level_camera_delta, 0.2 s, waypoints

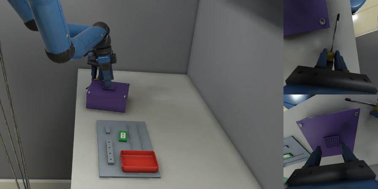R -76 620 1553, 24 97 0, 4 -1 100, 62. L -143 691 1725, 0 100 1, -93 -1 38, 26. Base. Camera 735, 4 40 92, 99 -11 0

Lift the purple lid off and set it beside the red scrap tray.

R500505501499500500500 L500502502500500500475 B500500500
